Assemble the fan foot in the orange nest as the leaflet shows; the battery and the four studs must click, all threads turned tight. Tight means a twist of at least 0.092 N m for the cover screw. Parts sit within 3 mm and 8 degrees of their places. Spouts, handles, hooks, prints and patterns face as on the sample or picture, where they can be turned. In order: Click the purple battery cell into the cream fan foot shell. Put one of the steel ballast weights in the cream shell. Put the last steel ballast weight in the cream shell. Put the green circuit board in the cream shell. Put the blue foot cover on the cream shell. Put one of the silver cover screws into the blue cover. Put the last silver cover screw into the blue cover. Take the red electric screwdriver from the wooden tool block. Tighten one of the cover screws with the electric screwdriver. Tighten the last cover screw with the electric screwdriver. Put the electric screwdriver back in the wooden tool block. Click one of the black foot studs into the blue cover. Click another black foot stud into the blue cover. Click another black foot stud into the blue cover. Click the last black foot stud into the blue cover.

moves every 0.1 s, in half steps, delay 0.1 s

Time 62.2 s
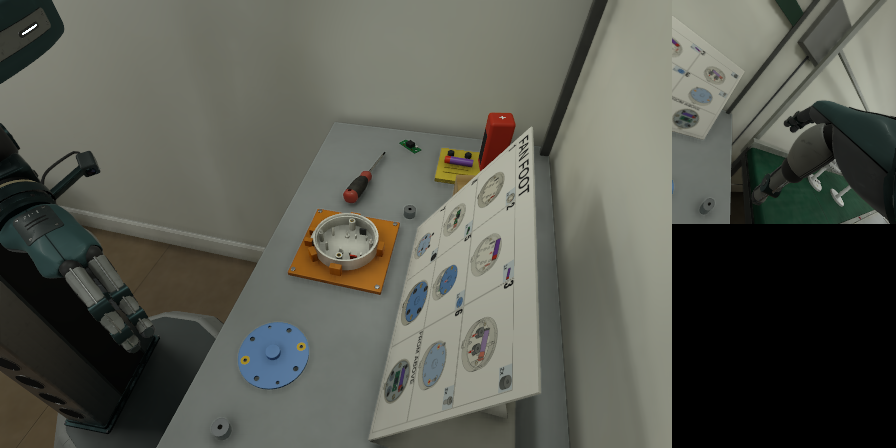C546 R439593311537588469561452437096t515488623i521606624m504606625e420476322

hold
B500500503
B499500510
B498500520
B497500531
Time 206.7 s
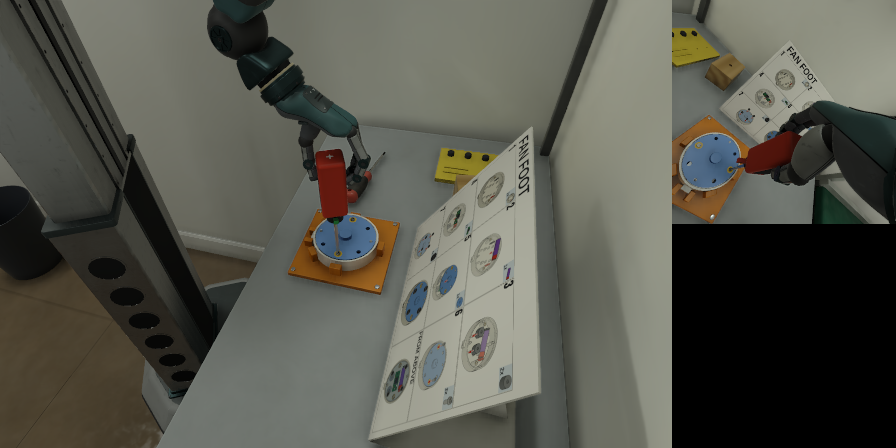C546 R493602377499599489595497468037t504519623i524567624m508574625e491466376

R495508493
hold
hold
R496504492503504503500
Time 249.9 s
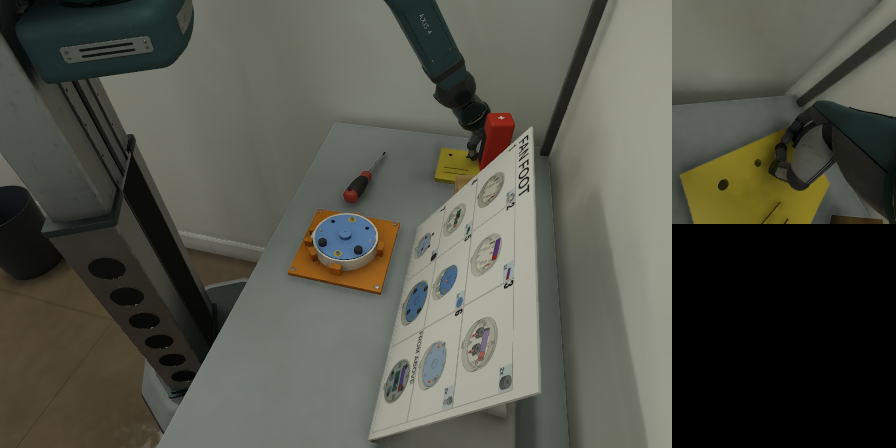C546 R580656450500600500598500520003t518533606i519559608m507543571e500533430

R498498499m500500498
R497482497
R489466494t501507497i501492496m500500498
R462454477500502500500m500501498
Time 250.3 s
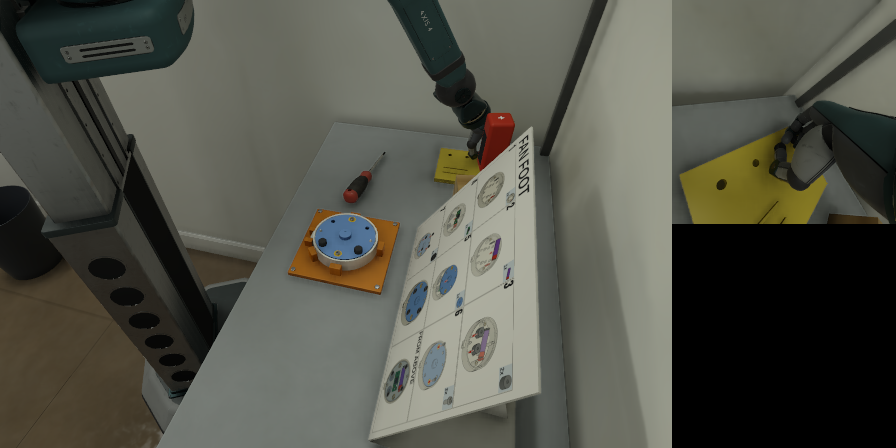C546 R579652449500600500598500520003t518533606i519559608m507543568e500528430

R431454458500506500500m500500497
R405456442500508500500t500506497i501493497m500500497
R390460435500508500500t500508496i501492496m500500497
R384464430499510502500t500509496i501491496
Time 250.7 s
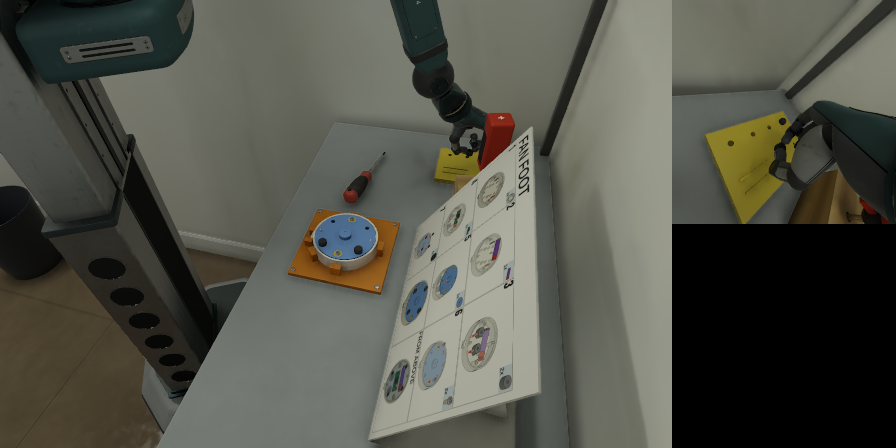C546 R561643439501600500599499515003t518533607i518559608m507544565e501509426

R384468430500512503500t501510495i502490495m500501498
R382476429500512503500t501511494i502489494
R381482428499514502500t501513493i502488493
R381490428499516502500
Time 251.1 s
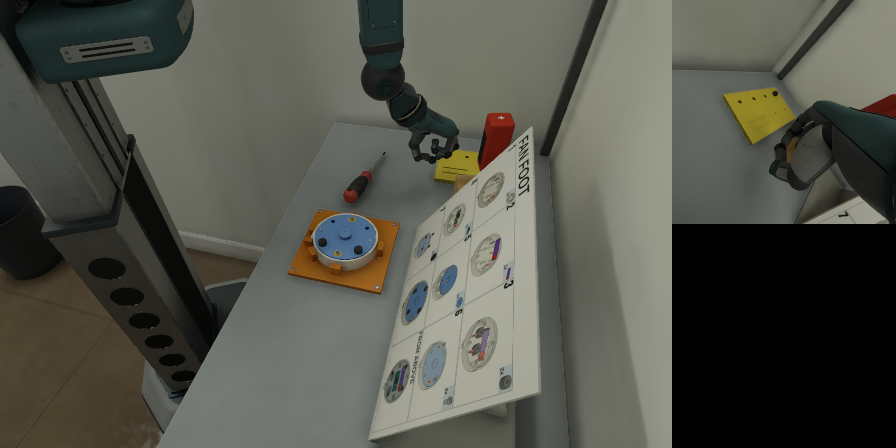C546 R540638427501600500600499508004t518533607i518559608m507545563e500499421

R382496426499518502500i503487493
R380504425499520502500
R382510426499522502500
R384516430500524500500
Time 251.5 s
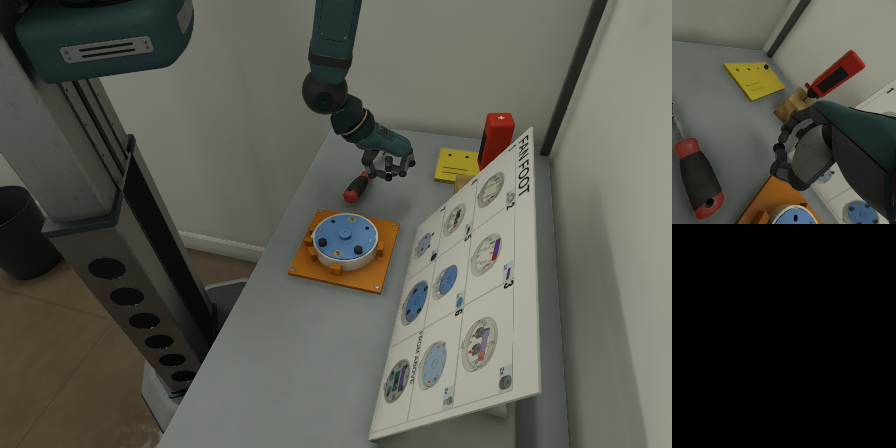C546 R516637412500600500600500495003t517533607i524557609m507545563e500497410

R391518434500524500500
R408520442499524502500t504513493i496488492
R427522453499520502500
R451528468499514502500
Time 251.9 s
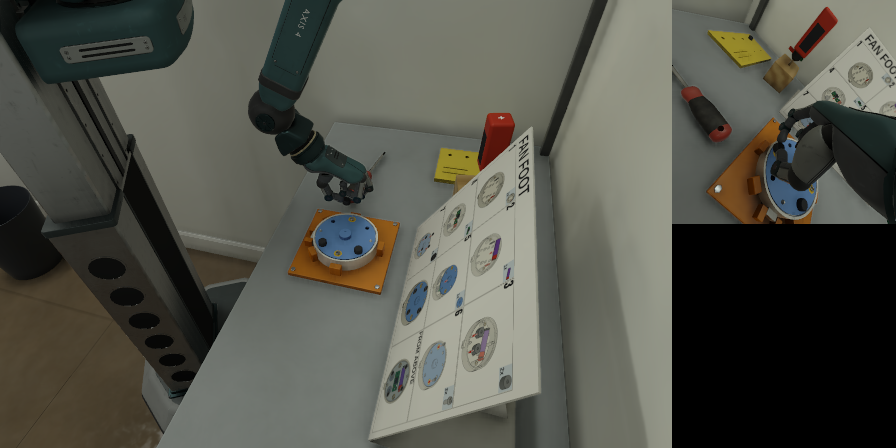C546 R495641400500600500598500478003t517533607i524558609m507545563e500506396

R471528481499508502500
R488518490500504500500
R495508496
hold
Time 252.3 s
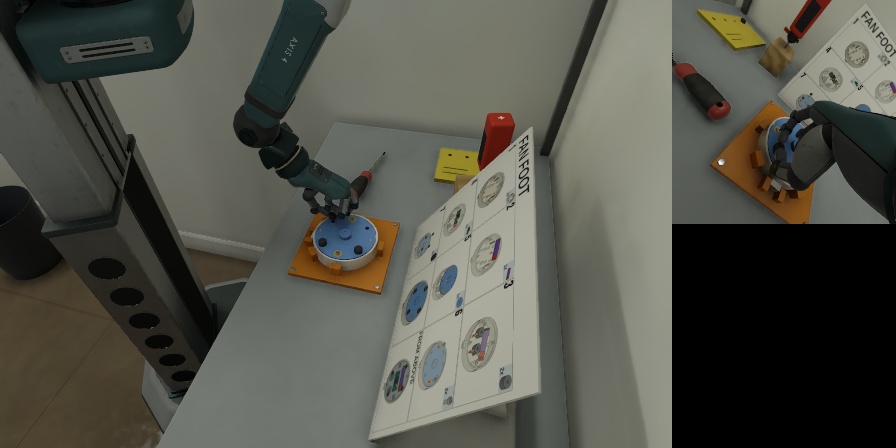C546 R490646396500600500596500473003t517533607i523558609m507545563e499513390

Rt504514492i498487491
hold
hold
Rt502512494i501489494
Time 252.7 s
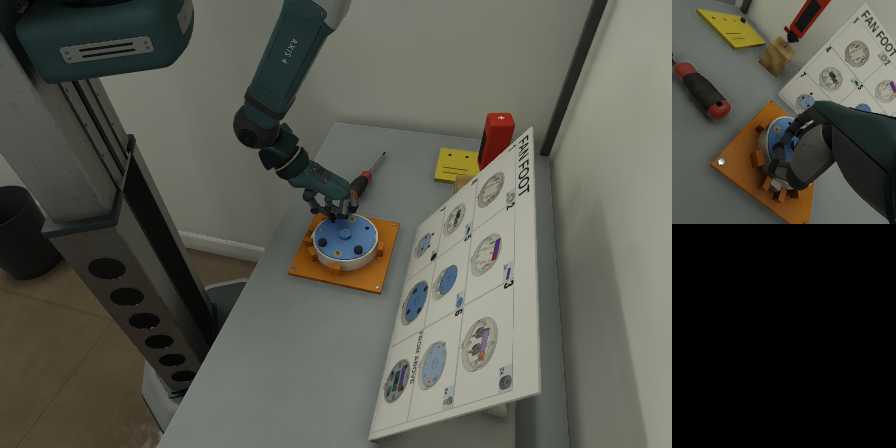C546 R490646396500600500596500473003t520533607i518558609m507545563e499514390

Rt501508496i501493496
Rt500507497i501495497
hold
hold
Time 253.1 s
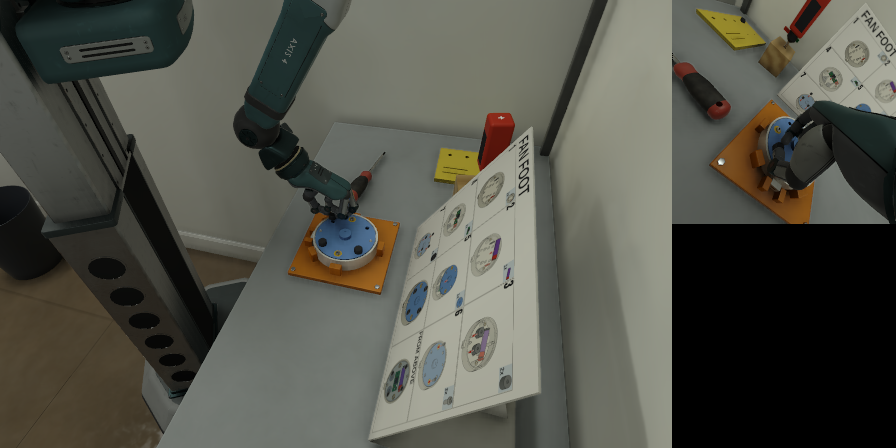C546 R490646396500600500596500473003t520533607i518558609m507545563e499514390

R500504500i501494497
R502510501
R502512501
R499512502
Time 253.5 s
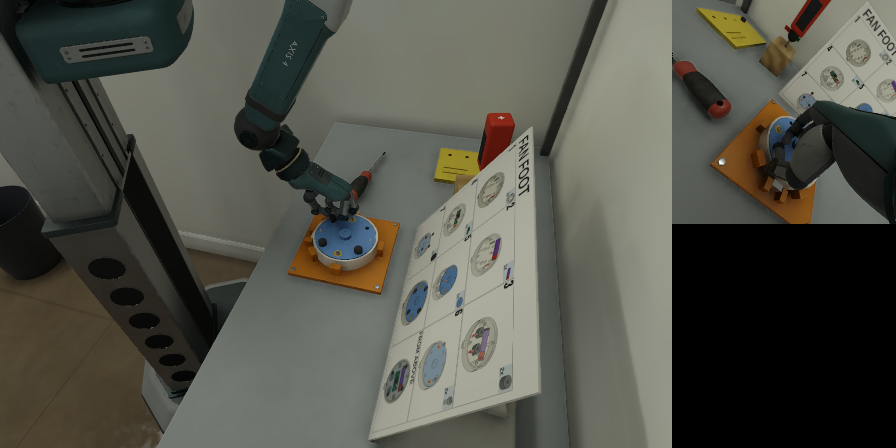C546 R490647397500600500596500473003t520533607i518558608m507545563e499515390

Rt499508496i501493496
Rt500509496i502492496
Rt500510495i502490495
Rt500511495i502489495
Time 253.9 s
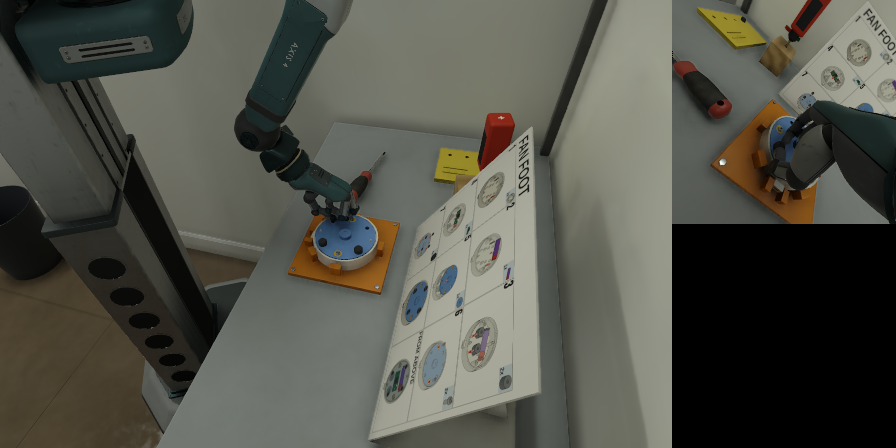C546 R490647397500600500596500473004t519533606i519559608m507545563e499515390

Rt501513494i502488494
R500506500
R498504499
R497504495499500502500
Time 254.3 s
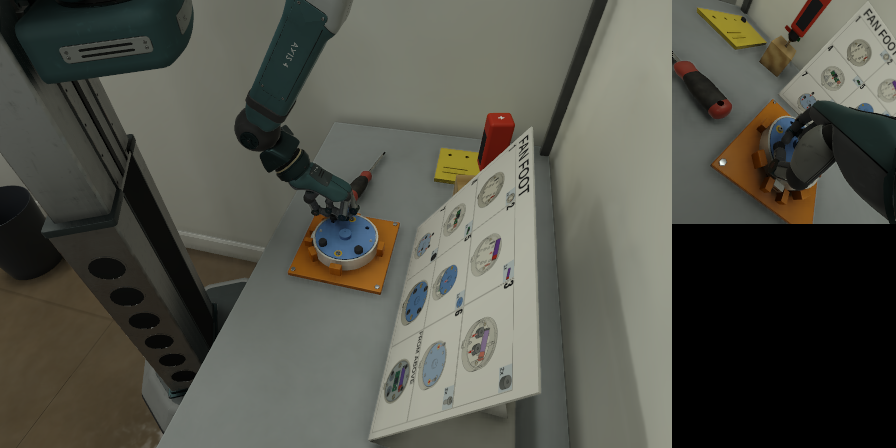C546 R490647397500600500596500473004t519533607i519559608m507545563e499515390

R496504492499502502500
R498504493
hold
Rt499507497i501494498
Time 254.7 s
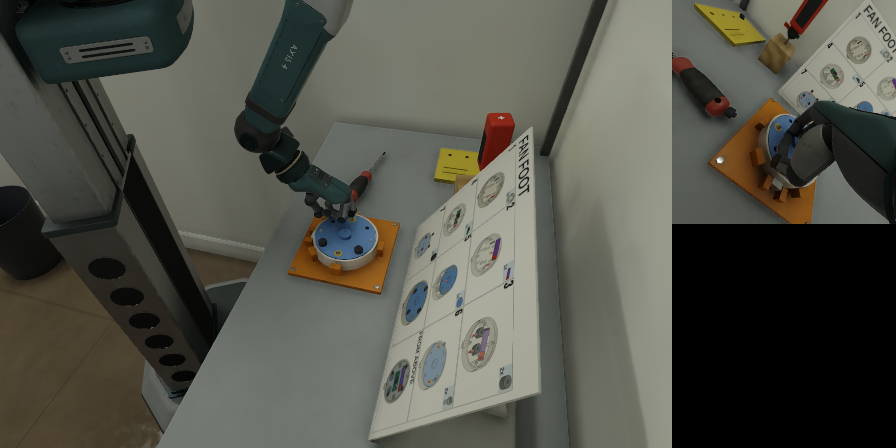C546 R490648395500600500596500472000t520540604i520551604m507545563e499515389

Rt498499503i500500504m499499511
hold
Rt499502502i499500502
Rt499501499i499498499m500500503
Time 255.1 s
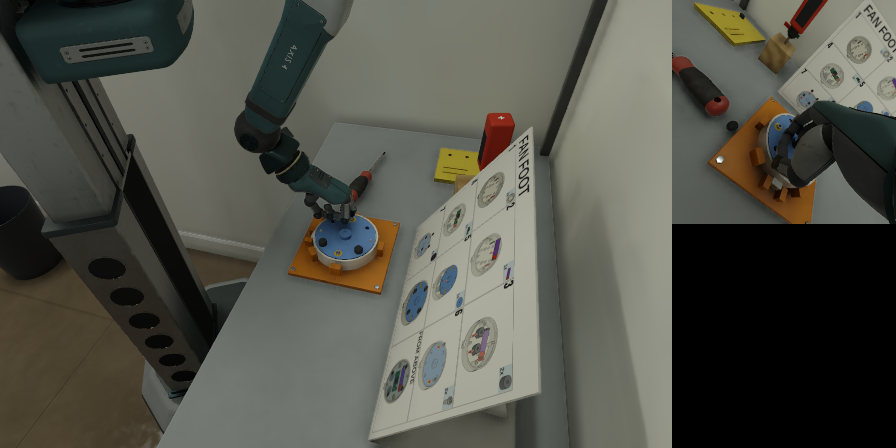C546 R490648395500600500596500472000t518539607i520552608m506544573e499515389

Rt501507496i501493496m500500499
Rt500505497i501495497m500500497
Rt500502499i500498499
R500490500m500500497
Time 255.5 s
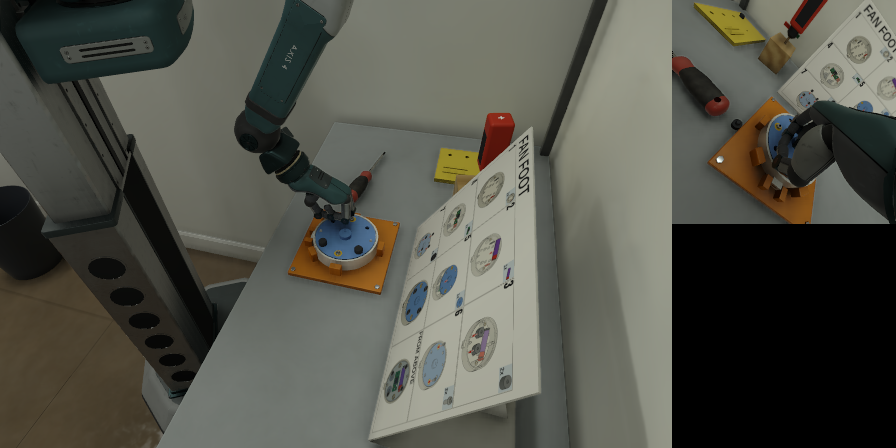C546 R490648395500600500596500472000t518540606i520551608m506544571e499515389

R500476500i500498499m500500497
R504464517500494500500i500498499
R511460540500484500500
R517466558500478500500t500501499
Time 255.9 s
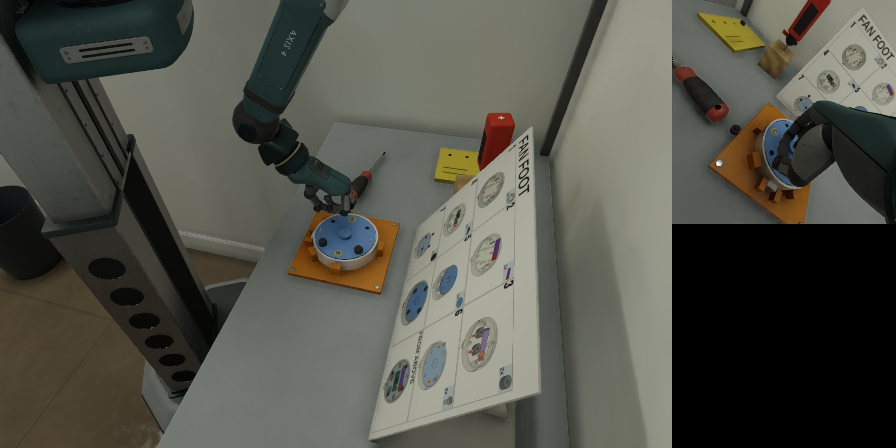C546 R491641399500600500597500477000t518540606i519551608m506544568e500509393

R518478566500476500500
R515488557501480498500
R510494542501486498500i500499499
R505496525500492500500
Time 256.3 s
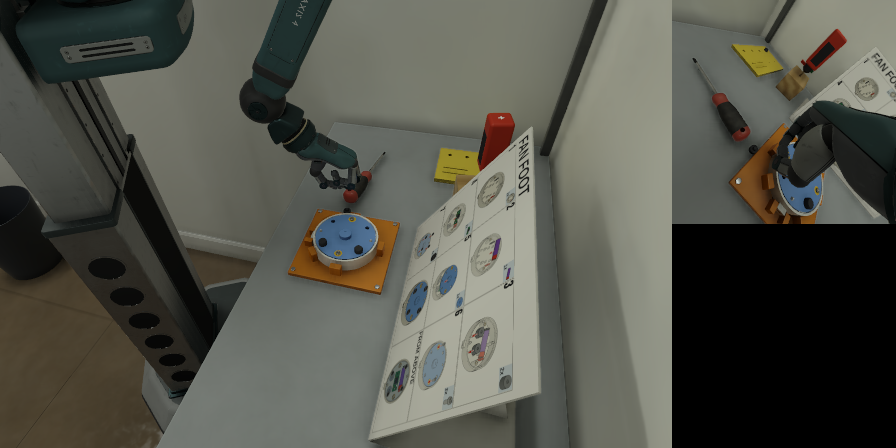C546 R494638410500600500600500491000t518539606i519551608m506544568e501505405

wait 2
R499500502500500500500
hold
Rt500500501i500501502
Rt501492510i497515514m500500501
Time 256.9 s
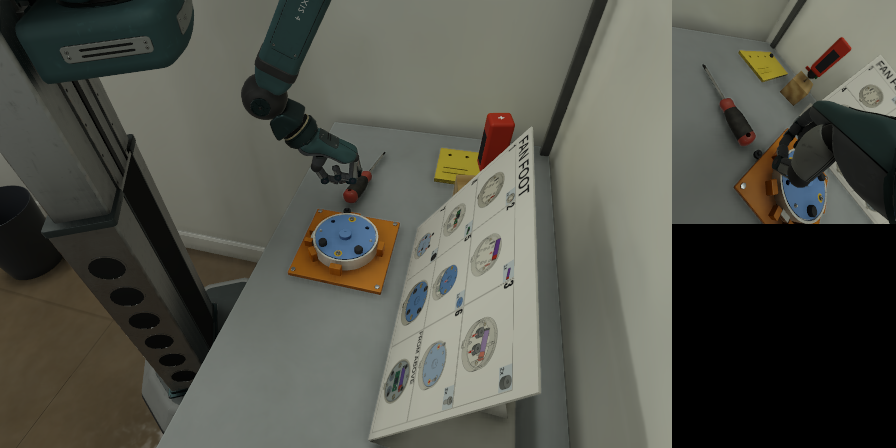C546 R494638411500600500600500493000t518539606i519551608m506544568e501504407

Rt495470519i495537519m500500502
Rt497457516i496546513m500500505
Rt497461507i499538501m500500505
Rt501477500i501520497
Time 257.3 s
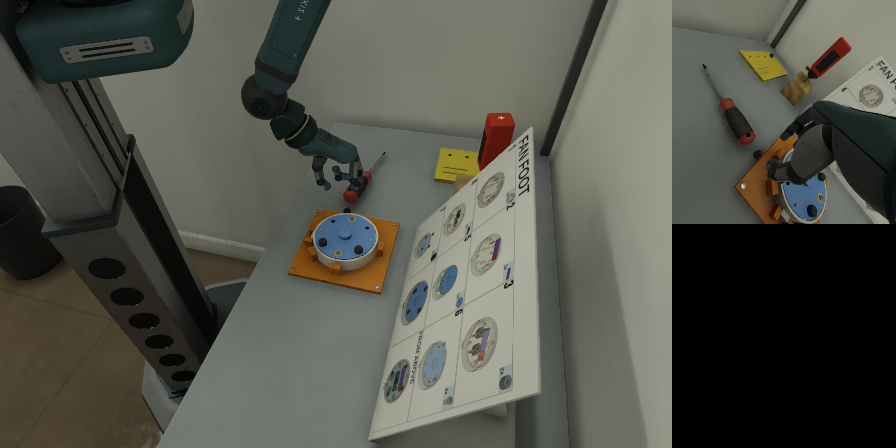C546 R494638411500600500600500493047t514506625i514593627m506543572e501504407

Rt501488498i501509498
hold
Rt500497499
Rt500502501i500498501
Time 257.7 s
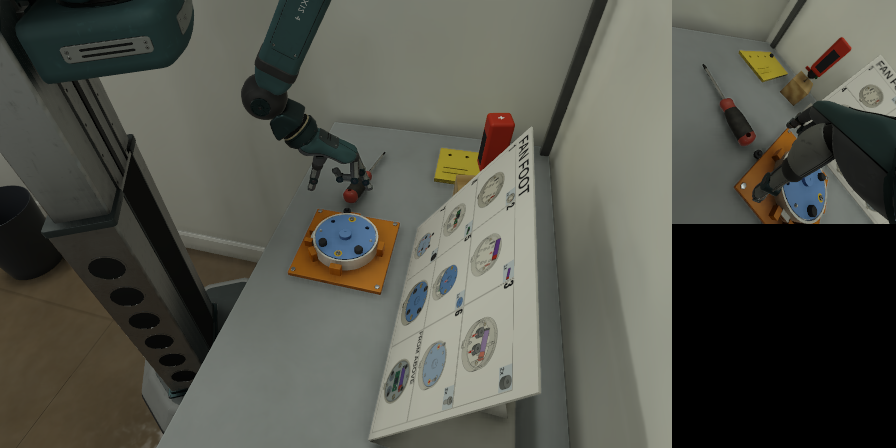C546 R494638411500600500600500493070t515489623i515605624m506544574e501504407

R503502500500502500500t500514501i500487501
R503504500503504500500t500515501
R503508500506506499500i500487500
R501512498507510498500t500509500i500489500
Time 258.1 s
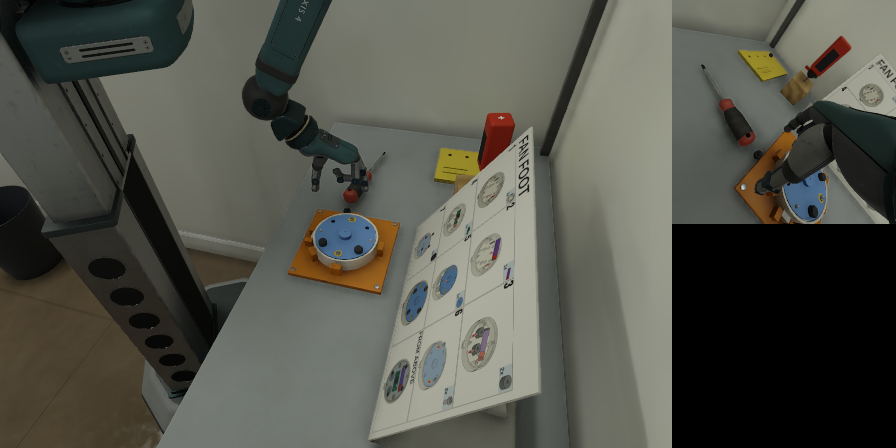C546 R494638411500600501600500492054t515500625i515593626m506544574e501505407

R503514500507512498500t500511500i500487500
R504514498507512498500t500512500i500488500
R503514500508512499500t500510500i500488500
R503514500510512498500t500509500i500488500
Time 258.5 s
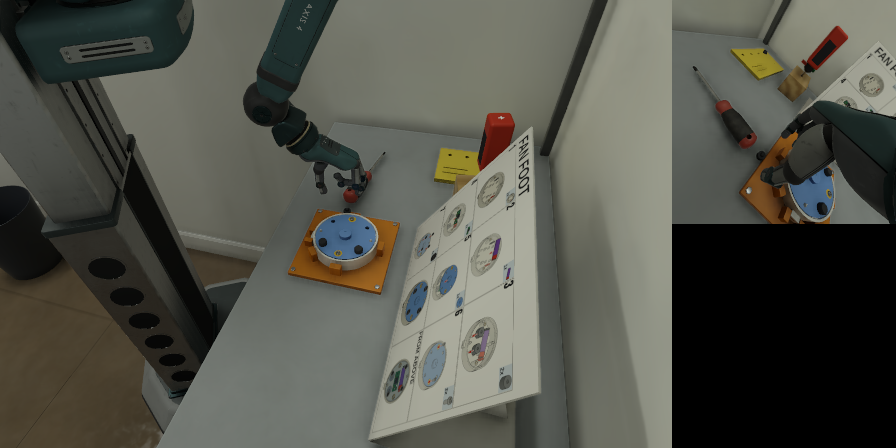C546 R495641411501600506599499484034t515512625i515579625m506544574e502508406

R504514498508512496500t500509500i500489500
R504514498508512496500t500509500i500495500
R503514500510512498500t500500499
R503514500510512498500t500506498i500491498m500500499
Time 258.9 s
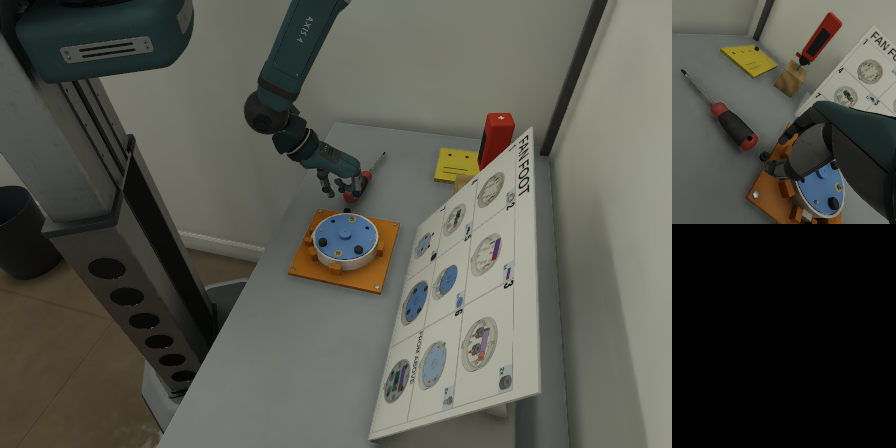C546 R496644411504599512597499474017t515524625i516567626m506544574e502513405

R501516498510512498500t500505500i500498500m500500501
R503516497510512498500t500503500m500500501
R504514498510512498500t500502501m500500501
R504512498507512498500t500504499i500495499m500500499
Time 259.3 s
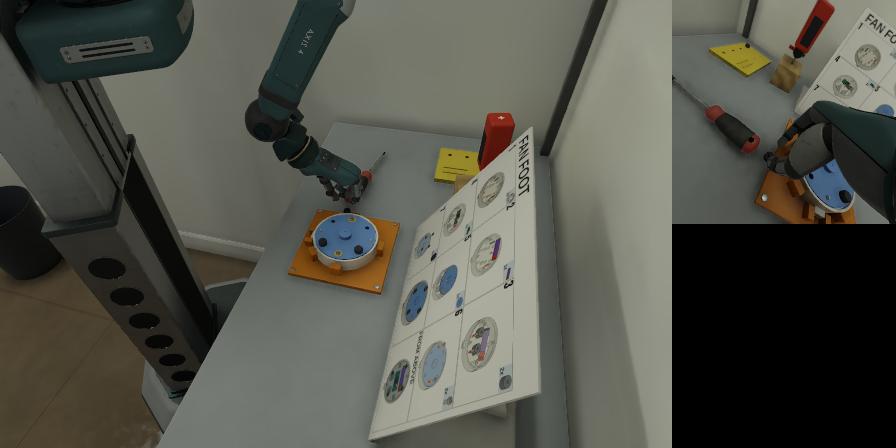C546 R496647412507598518594500465012t516527624i516564625m506543574e502517405

R501510498507508498500t499500500i499500500m500500499
R500508500504506498500t499501500m500501500
R500504500m500500501
hold
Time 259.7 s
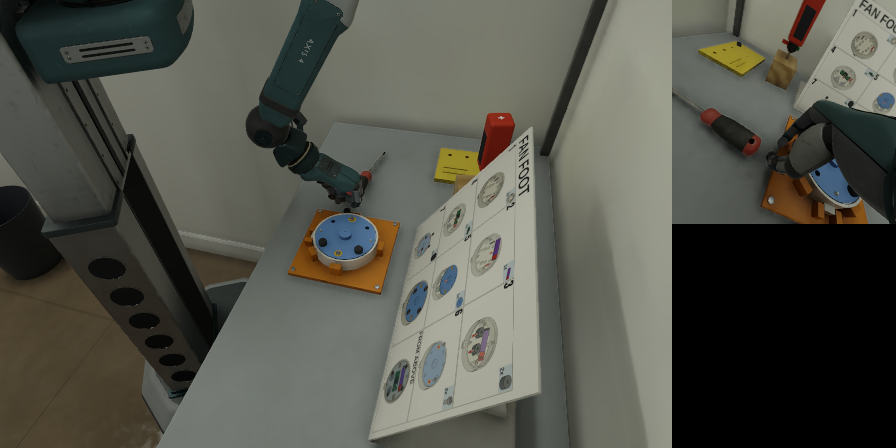C546 R497649412510597522592500460010t515528624i515564625m506544574e502519404

hold
hold
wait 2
R500510500500500497500
R499518502
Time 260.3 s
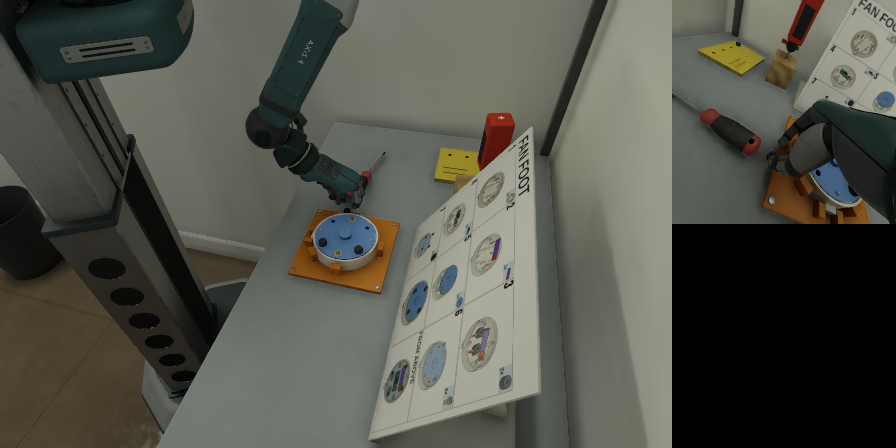C546 R497649412510597522592500460010t515529624i515564625m506544575e502519404

R497522503498498496500
R499518502
R498516499
R500514500
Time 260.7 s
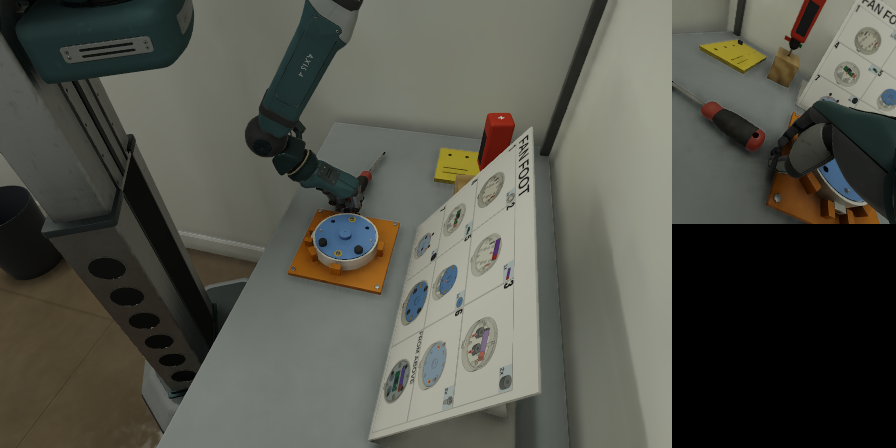C546 R497654412512597521592497461010t515529624i515564625m506544575e502525405

R500510500
hold
hold
Rt500505500i500495500
hold
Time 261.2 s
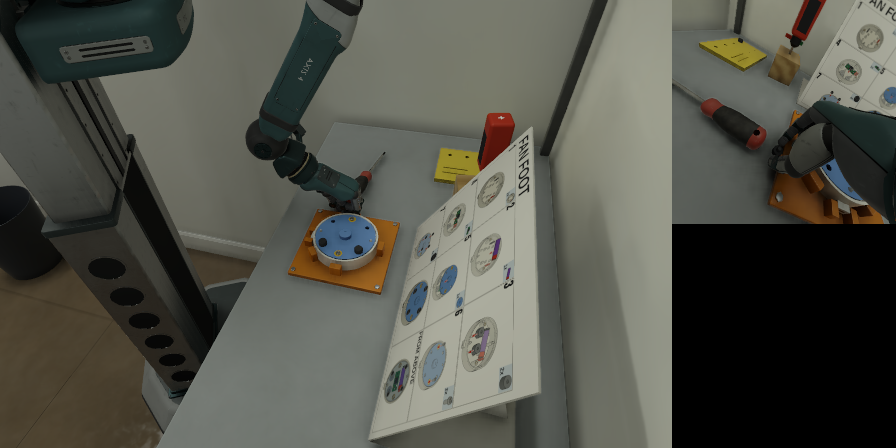C546 R497655412512597521592497461010t515529624i515564625m506544575e502526405

Ri501494500
Rt500506500i501494500
Rt500502500i500497500
Rt500505498i500496498m500500499
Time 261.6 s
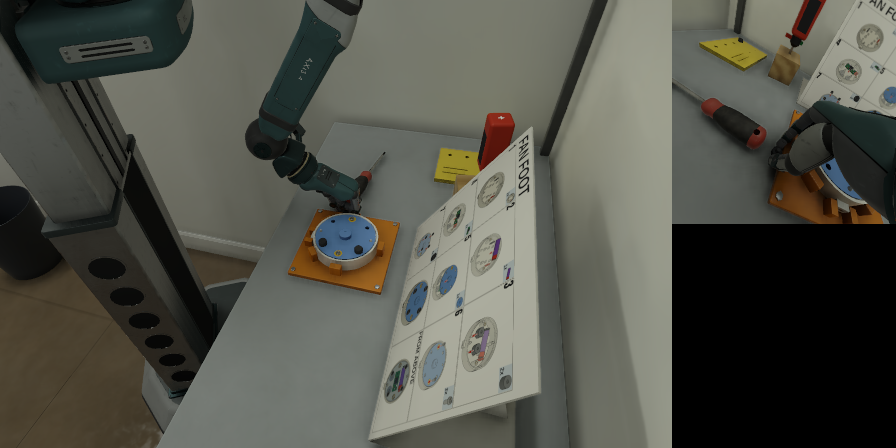C546 R496654412512597521592498461005t515531625i516559626m506544575e502526405

Rt501508497i501494497m500500497
hold
Rt501510498i501494498m500500497
Rm500500497
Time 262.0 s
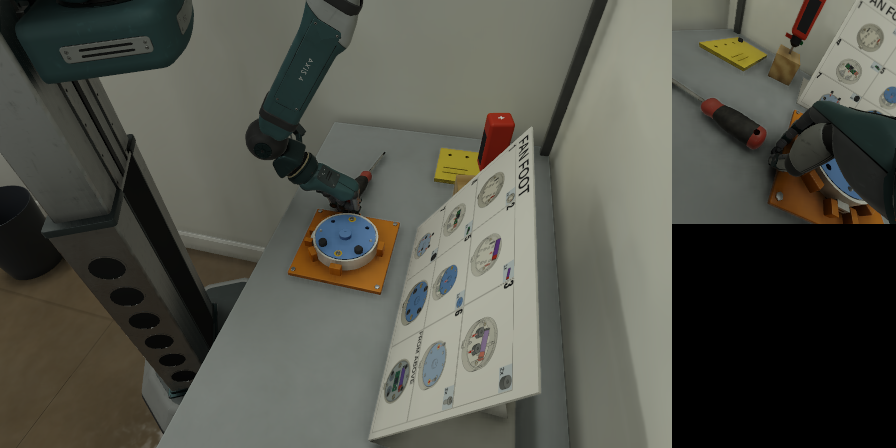C546 R496655412512597521592497461005t515531624i516558625m506544572e502526405

Rt500509498m500500497
R500502500m500500497
R500494500
R500482500m500500497
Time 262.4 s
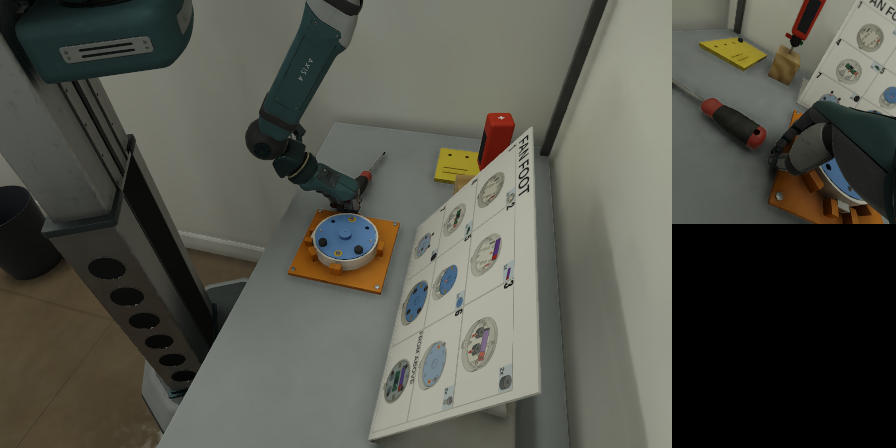C546 R496654412512597521592497461004t515532625i516558625m506544570e502526405

R500464500t501507499i501494499m500500497
R500450500t501506499i501496499
R500452500t501505499i501495499
R500462500m500500501
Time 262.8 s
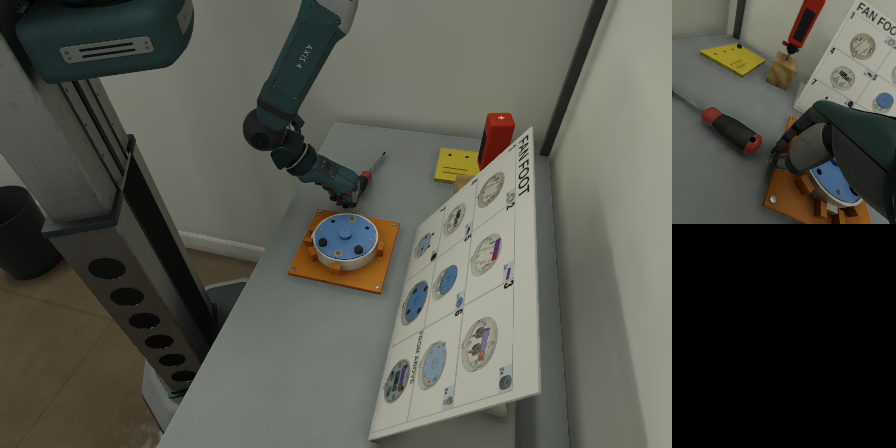C546 R496648412512597521592497461004t515532625i516559626m506544566e502520405

R500478500
hold
hold
hold
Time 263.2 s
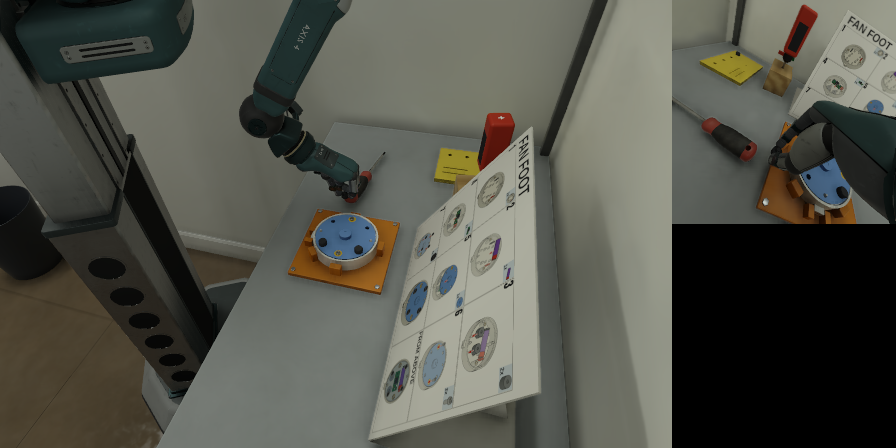C546 R496643412512597521592497461004t515532625i516559626m506544567e502514404

R498500493505506504500
R496498483510516510500
R490494471515526520500
R486492463520536527500
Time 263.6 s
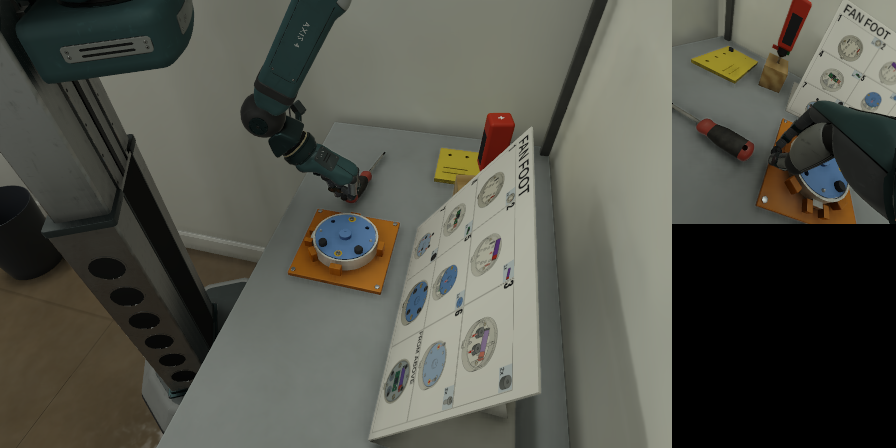C546 R496642410509597524589503454004t515532625i516559626m506544567e502513403

R484492453523544532500
R482492446525552536500
R479492444524554538500t501506498i501494498
R477492443524556538500t501507498i501493498
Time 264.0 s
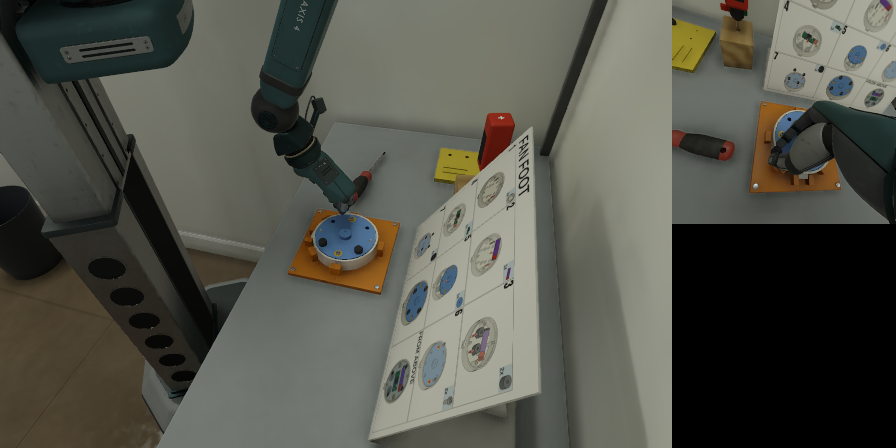C546 R492641401498592539566531431004t515532625i516559626m506544567e499502393

R477494443522556536500m500500499
R479496441522556536500t501508498i501492498
R476496441522556536500m500500498
R476498441519558537500
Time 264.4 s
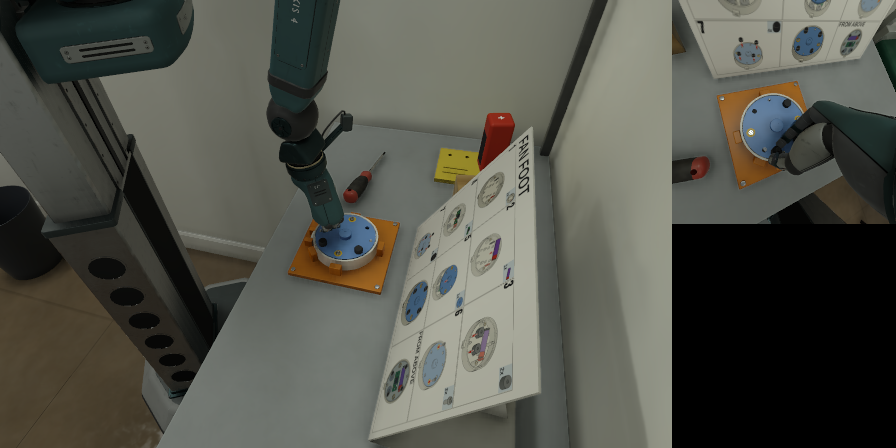C546 R487639390494582557518557420004t516532625i516559626m506544566e491492378

R475500443519558537500
R475502446518556538500
R477502450519556539500
R478504451518556541500
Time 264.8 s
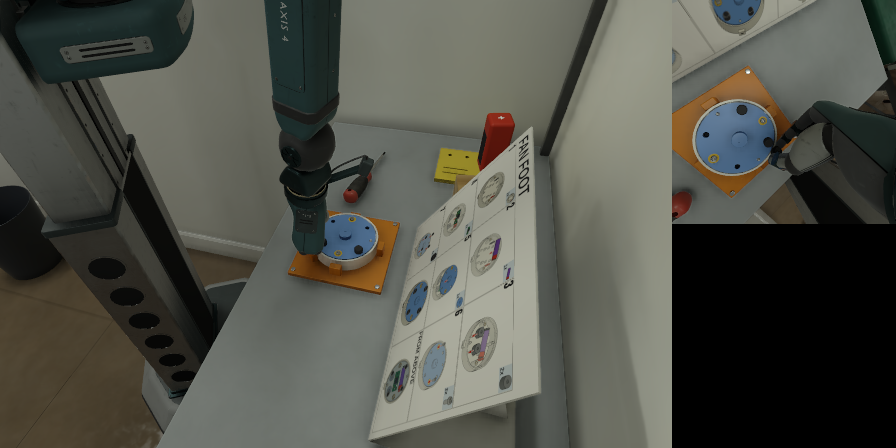C546 R481639378500572569469566431004t516532625i516559626m506544565e483493365

R478506451518554541500
R478510451517554542500t501507498i501493498
R478512451516552544500
R477514450517550545500t501508498i501492497
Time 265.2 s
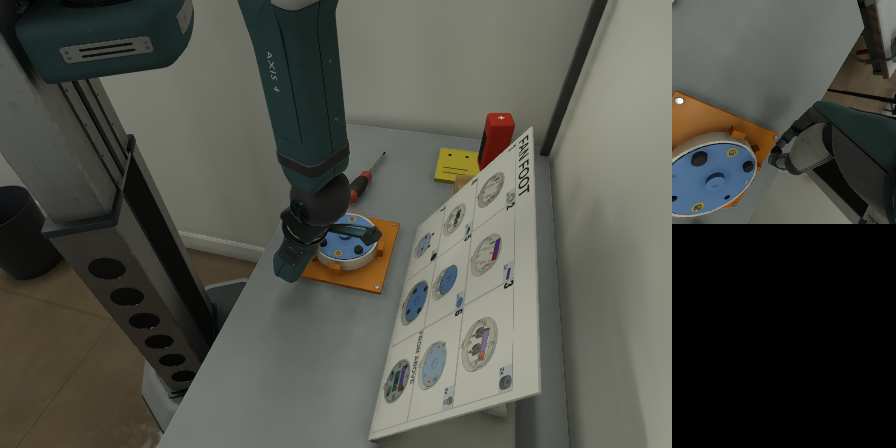C546 R477640369507566575433559455004t516532625i516559626m506544565e479499357

R477516450517548548500m500500499
R476518447518546551500
R476520447518544551500
R475522446518542551500
